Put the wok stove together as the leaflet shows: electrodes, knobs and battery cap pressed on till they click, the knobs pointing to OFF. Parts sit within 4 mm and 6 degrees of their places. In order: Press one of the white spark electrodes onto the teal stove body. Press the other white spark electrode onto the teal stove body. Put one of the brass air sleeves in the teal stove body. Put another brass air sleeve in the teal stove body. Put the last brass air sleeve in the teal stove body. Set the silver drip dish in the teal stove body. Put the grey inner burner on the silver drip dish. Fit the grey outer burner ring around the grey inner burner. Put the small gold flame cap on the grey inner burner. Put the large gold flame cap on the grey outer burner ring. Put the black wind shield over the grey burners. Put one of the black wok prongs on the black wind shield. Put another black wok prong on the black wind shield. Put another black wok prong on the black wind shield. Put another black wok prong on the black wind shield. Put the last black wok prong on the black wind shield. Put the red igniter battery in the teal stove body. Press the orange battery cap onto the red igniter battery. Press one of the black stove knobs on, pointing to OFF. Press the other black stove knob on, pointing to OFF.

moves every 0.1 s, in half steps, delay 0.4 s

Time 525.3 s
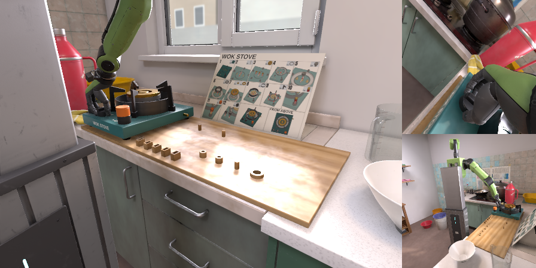C521 R406556460506599516416496555033t508520624i524567625m505568624r490543556e464456410

R502488499500492500500t506498501i500510501r500499505
R500474500500484500500i500503500m501503501r500499505
R502462501500476500500i500499500r500499505
R505462505502470499500t501501500r500499504
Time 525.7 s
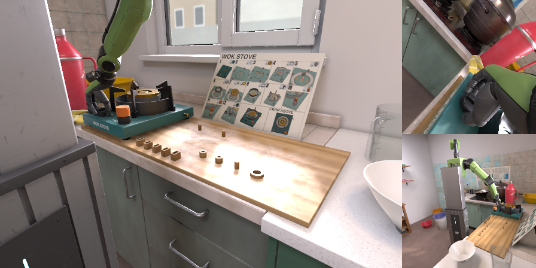C521 R406556459505599515416496554042t509516623i524573625m505574624r490543557e464456410

R507466510504466499500r500499503
R507470510506464498500
R507470510505464496500
R504470507503464497500
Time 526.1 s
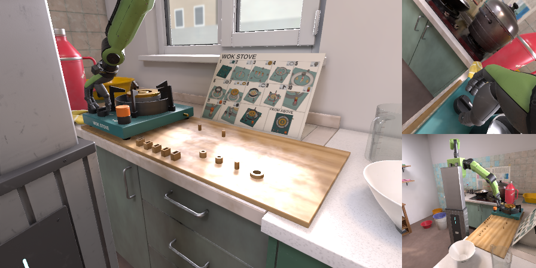C521 R406550460503599516409496541047t514515624i524578625m506577625r490541564e466449415

R504470505502464499500
R502470501502462499500
R500470500499462498500
R499472498498464499500
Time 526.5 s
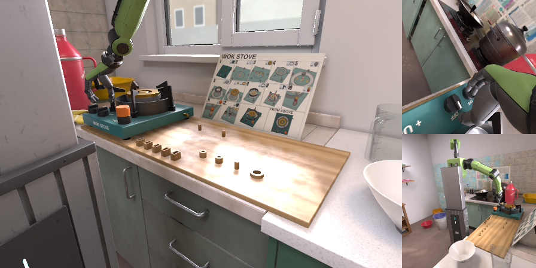C521 R408543462500598520401497515046t515516624i524577625m506577625r490540566e466439424

R497474497498464499500
R496472493498464499500
R497474490496464499500
R497476488496468499500
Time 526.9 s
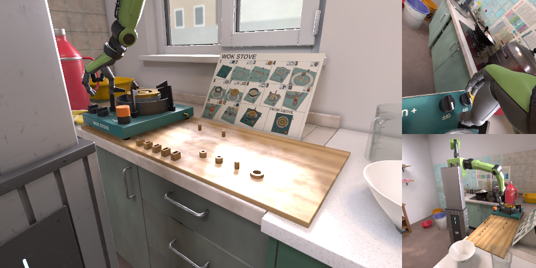C521 R408537463494598520401497486046t515516624i524577625m506577625r490540566e462430432

R497480490496474499500
R498484492496480499500
R498488492496484501500
R498494494498492501500
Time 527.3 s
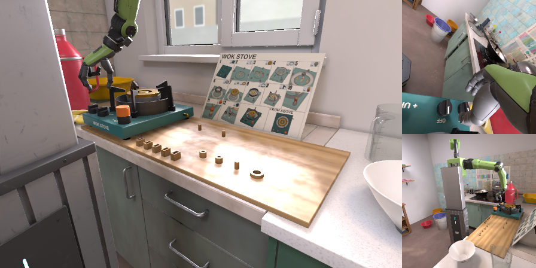C521 R407531461490598516408497460046t515516624i524577625m506577625r490540566e456422439

hold
hold
hold
hold
